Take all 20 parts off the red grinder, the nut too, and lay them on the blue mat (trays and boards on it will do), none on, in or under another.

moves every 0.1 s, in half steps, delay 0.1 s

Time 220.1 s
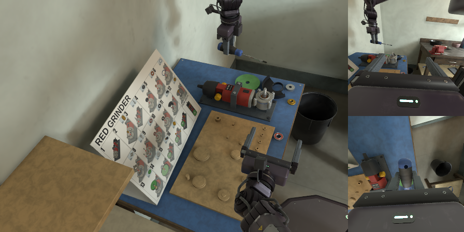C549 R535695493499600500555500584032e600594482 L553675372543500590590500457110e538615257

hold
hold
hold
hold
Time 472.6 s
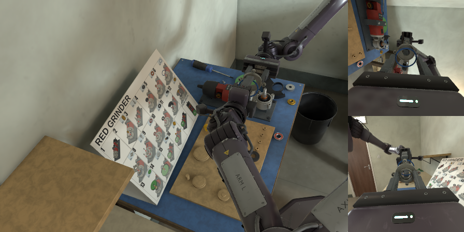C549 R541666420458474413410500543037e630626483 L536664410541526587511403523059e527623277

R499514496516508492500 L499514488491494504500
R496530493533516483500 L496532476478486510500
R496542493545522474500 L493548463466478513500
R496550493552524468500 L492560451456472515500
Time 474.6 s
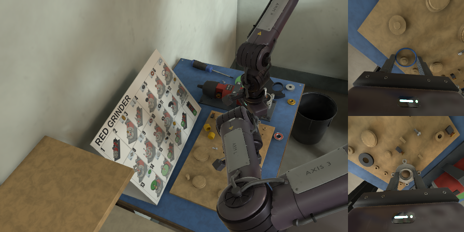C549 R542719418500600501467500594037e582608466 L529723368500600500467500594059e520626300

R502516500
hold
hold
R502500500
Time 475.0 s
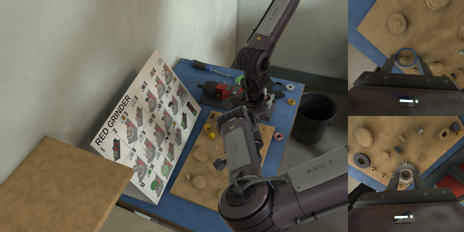C549 R542721418500600500467500594037e582609465 L530723368500600500467500594059e520626300

hold
L500498502
hold
L502498501
hold
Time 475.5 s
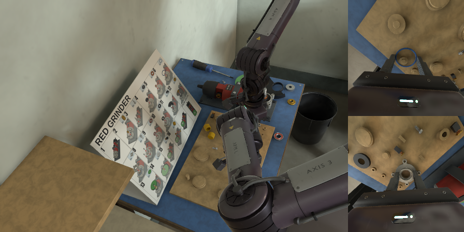C549 R542721418500600500467500594037e582609465 L530723368500600500467500594059e520626300

hold
hold
R502500500500500500512 L502498500500500500511
hold
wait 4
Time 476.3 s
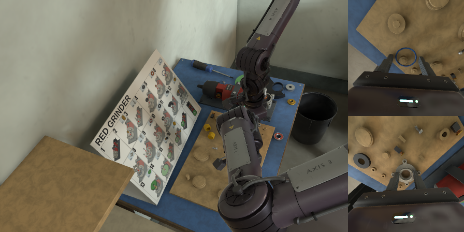C549 R542721418500600500467500594049e582609465 L530723368500600500467500594070e520626300

hold
hold
R502490500 L502490500
R502476500 L502476500
R502466501 L502468500
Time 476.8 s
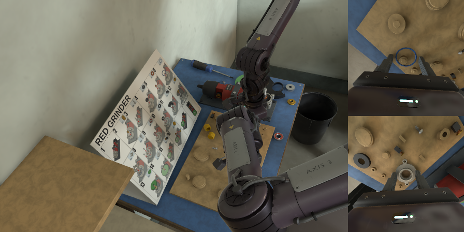C549 R542720418500600500467500594049e582608466 L529721368500600500467500594070e519625300

R502464500e499476504 L502466500
R502474500 L502472500
R502488500
hold
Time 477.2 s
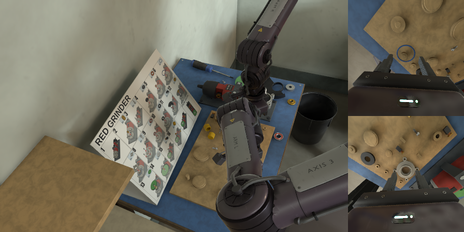C549 R542714418500600500467500594049e582604467 L529716368500600501467499594070e519623299

R502498500
hold
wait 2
R504500501
hold
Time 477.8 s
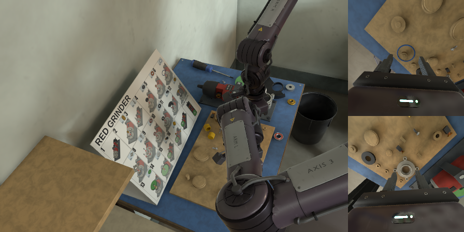C549 R543713418500600500467500594049e582604467 L529715368500600500467500594070e519623299

hold
hold
R505480503500504502483 L498490499497516511500e488480519
R509460510500510502500 L491482496493532522500e483470529
R519444526500522500500 L485472498496546532500e485468524
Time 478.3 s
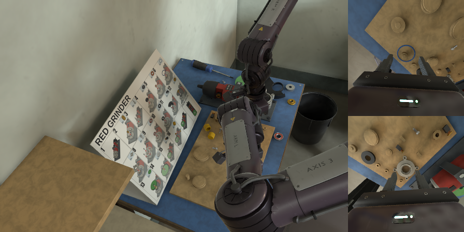C549 R543711419499600500469500595049e584602469 L529714368494600499475500597070e517619302

R529438542500538498500 L483468498497556538500e485458520
R540436560500556500500 L481464499500560541500e487458505
R549440570500566500500 L482464501504558540500e494468483
R549454570500566500500 L484468502509554535500e501470456
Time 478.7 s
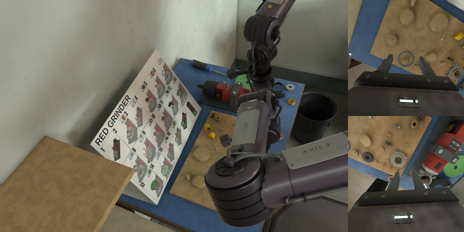C549 R550698430499600500502500600032e598596480 L524707368467594506517499598070e514611302

R543468565500562500500 L486470503512550532500e507464436
R533492547500546498500 L488474503513544528500e512460427
R516520523500522498500 L492478502512536522500e515464428
R506538507502508500500 L492480502513532517500e518464440
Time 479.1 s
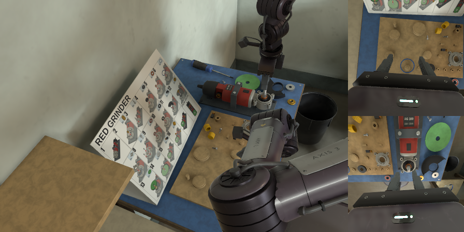C549 R558693442500600499541501591032e610596486 L522701369453584528551500586070e517603288

R503540503 L493480504514532515500e516466450
R502538501500502500500 L493476506517534516500e521482453
R502536501 L496474507519538518500e535504435
R504536499 L495470505523540519500e547518424
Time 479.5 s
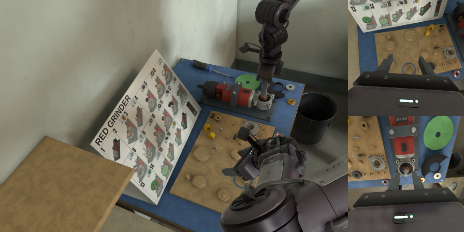C549 R558702443500600500544500590032e609600485 L520697369453574547571500571070e522600276

R501530498 L493466504528546520500e558514419
R501526498 L495464505534556520500e563506422
R502516500 L498460507540560519500e563508432
L500458506541562514500e546506455
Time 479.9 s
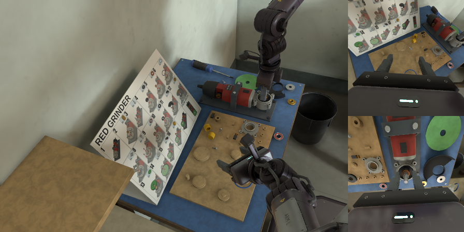C549 R558709443500600500543500590032e607602484 L519690371467555577592500540070e535602259

L502458501541562508500e524510482
R502500501 L504456499542562504500e502512500
L505456497541562498500e481520521
L505456495542562494500
